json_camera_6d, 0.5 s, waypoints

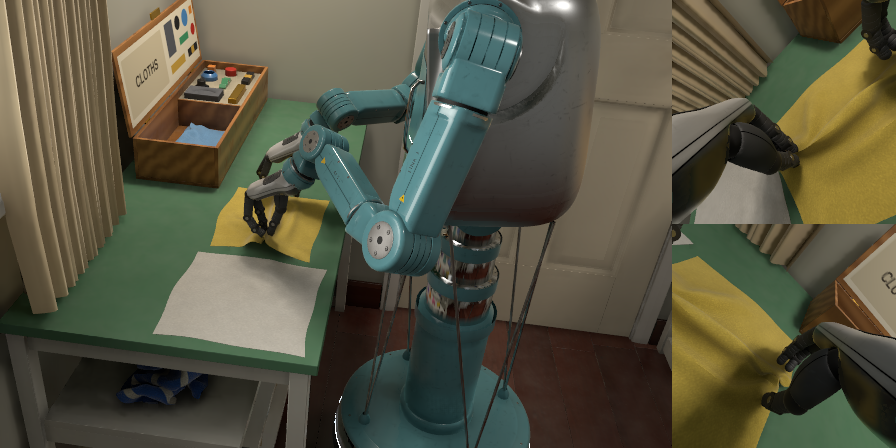R -117 -76 1557, -8 85 52, -99 -14 8, 44, tips 15 17 125, 22 76 126, 4 76 125. L -137 8 1387, -8 85 51, 99 14 -8, 0, tips 15 -38 125, 22 -51 126, 5 -51 125. Base. Camera 1493, 7 -85 -52
{"right": {"position": [-0.117, -0.076, 1.557], "rotation": [-0.141, 0.505, -0.852, -0.987, -0.137, 0.082], "gripper": 0.044, "thumb": [0.015, 0.017, 0.125], "index": [0.022, 0.076, 0.126], "middle": [0.004, 0.076, 0.125]}, "left": {"position": [-0.137, 0.008, 1.387], "rotation": [0.143, -0.501, 0.853, 0.987, 0.139, -0.084], "gripper": 0.000, "thumb": [0.015, -0.038, 0.125], "index": [0.022, -0.051, 0.126], "middle": [0.005, -0.051, 0.125]}, "base": [0.000, 0.000, 0.000]}

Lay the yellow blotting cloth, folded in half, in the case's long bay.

{"right": {"position": [-0.119, -0.071, 1.558], "rotation": [-0.141, 0.504, -0.852, -0.987, -0.137, 0.082], "gripper": 0.043, "thumb": [0.015, 0.017, 0.125], "index": [0.021, 0.076, 0.127], "middle": [0.004, 0.076, 0.125]}, "left": {"position": [-0.137, 0.008, 1.387], "rotation": [0.143, -0.501, 0.853, 0.987, 0.139, -0.084], "gripper": 0.000, "thumb": [0.016, -0.056, 0.119], "index": [0.020, -0.039, 0.122], "middle": [0.005, -0.047, 0.123]}, "base": [0.000, 0.000, 0.000]}
